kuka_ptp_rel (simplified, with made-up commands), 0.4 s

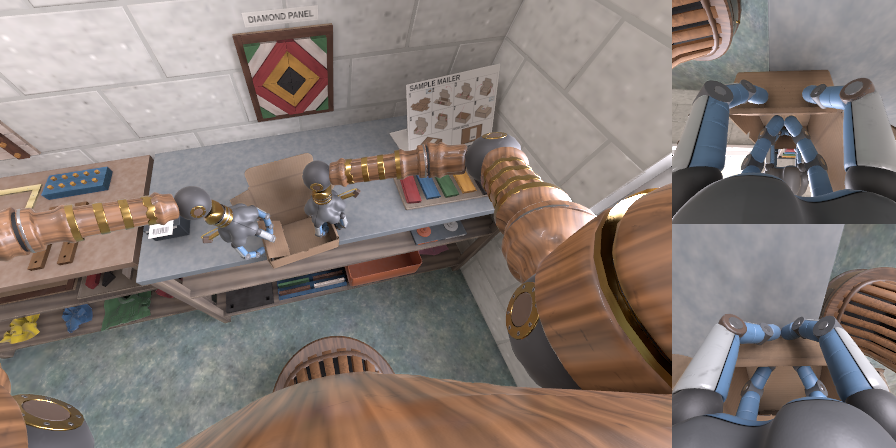R joints 35 67 -111 102 60 -81 -67, 581 -100 851, 1 -10 -100, -78 62 -6, 16, tips 0 -20 173, 14 -7 172, -4 15 171, -14 5 170. L joints 53 80 -122 114 76 -41 -66, 554 114 903, 5 -44 -90, 64 70 -31, 42, tips 0 49 178, 44 1 177, 0 -13 175, -14 0 175. Torso joints 465. Base. Camera 103 -14 1693, 49 -11 -86, -22 -97 0

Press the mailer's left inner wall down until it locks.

R: PTP_REL {A1 -0.22, A2 -0.05, A3 -0.17, A4 -0.21, A5 -0.25, A6 0.08, A7 -0.30}
R: GRIP(0.0)
R: SET_thumb({thumb_x 0.0, thumb_y -1.1, thumb_z 0.2})
R: SET_index({index_x 0.4, index_y -0.4, index_z 0.7})
R: SET_middle({middle_x 0.4, middle_y 1.5, middle_z 1.2})
R: SET_ring({ring_x 1.4, ring_y -0.4, ring_z -0.8})
L: PTP_REL {A1 0.76, A2 -0.57, A3 -0.13, A4 -0.62, A5 1.31, A6 1.10, A7 -2.33}
L: GRIP(38.2)
L: SET_thumb({thumb_x 0.0, thumb_y -2.6, thumb_z -0.6})
L: SET_index({index_x -2.3, index_y -0.1, index_z -0.2})
L: SET_middle({middle_x 0.1, middle_y 2.5, middle_z -0.3})
L: SET_ring({ring_x 2.7, ring_y 0.2, ring_z -0.2})
